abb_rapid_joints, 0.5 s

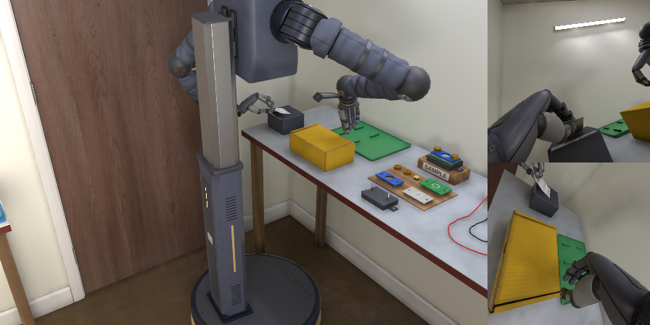R joints 59 37 -107 118 18 -51 42, 371 -39 134, 13 -13 -98, 48 87 -5, 12, tips 15 33 125, 21 61 125, 4 61 125, -13 61 122, -27 63 109. L joints -41 26 0 75 4 73 30, 254 322 109, 83 -42 -37, -43 -4 -90, 0, tips 15 -39 123, 20 -50 125, 4 -52 125, -13 -54 121, -27 -50 109. Torso joints 882. Base. Camera -637 -1386 911, 35 80 -48, 91 -42 -4
T_ROB_R: MoveAbsJ [58.6,36.6,-106.9,118.4,17.6,-51.4,42.4], vmax, fine, tool0;
T_ROB_R: g_MoveTo 12.5;
T_ROB_R: Set_thumb [14.9,33.1,124.7];
T_ROB_R: Set_index [21.1,60.7,125.5];
T_ROB_R: Set_middle [4.0,60.6,125.0];
T_ROB_R: Set_ring [-12.5,61.1,122.0];
T_ROB_R: Set_little [-27.2,63.2,109.5];
T_ROB_L: MoveAbsJ [-40.9,26.1,-0.2,74.8,4.2,73.0,30.2], vmax, fine, tool0;
T_ROB_L: g_MoveTo 0.0;
T_ROB_L: Set_thumb [15.4,-39.1,123.5];
T_ROB_L: Set_index [20.4,-49.9,124.9];
T_ROB_L: Set_middle [3.9,-51.8,124.7];
T_ROB_L: Set_ring [-12.5,-53.9,120.6];
T_ROB_L: Set_little [-26.9,-50.3,109.4];
Set_torso [881.7];
Set_base [0.0,0.0,0.0];

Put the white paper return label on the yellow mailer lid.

T_ROB_R: MoveAbsJ [58.5,36.7,-106.9,118.4,17.5,-51.3,42.4], vmax, fine, tool0;
T_ROB_R: g_MoveTo 13.1;
T_ROB_R: Set_thumb [15.1,33.1,124.7];
T_ROB_R: Set_index [21.1,60.7,125.7];
T_ROB_R: Set_middle [4.0,60.2,125.4];
T_ROB_R: Set_little [-27.3,63.1,109.5];
T_ROB_L: MoveAbsJ [-47.8,25.1,1.5,90.0,4.1,63.2,26.7], vmax, fine, tool0;
T_ROB_L: Set_thumb [16.6,-45.9,121.4];
T_ROB_L: Set_index [19.9,-44.7,122.9];
T_ROB_L: Set_middle [3.9,-49.8,123.7];
T_ROB_L: Set_ring [-12.5,-54.3,120.7];
T_ROB_L: Set_little [-26.9,-50.1,109.3];
